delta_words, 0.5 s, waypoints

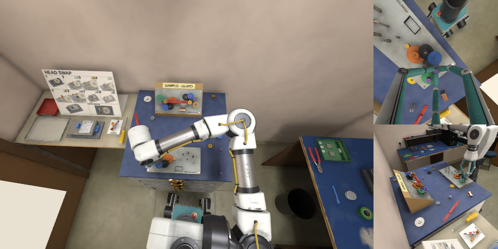R -176 843 241, 0 100 0, -96 0 -27, 9, tips 0 -10 198, 9 6 199, -10 6 199. Base. Camera 905, 0 88 47, 100 0 0

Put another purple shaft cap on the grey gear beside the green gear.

R right 0 open 5t500497500i503501500m499501500
